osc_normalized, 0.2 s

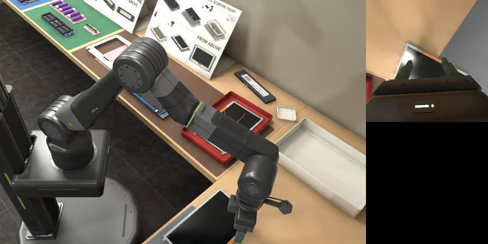R 589 -338 49, 0 0 -100, -26 -97 0, 77. Base. Camera 370 -765 900, 7 69 -72, 100 -4 5

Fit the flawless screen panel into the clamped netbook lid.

[-0.049, -0.201, 0.026, 0.004, 0.001, -0.524, -0.40, 0.000, 0.000, 0.000]
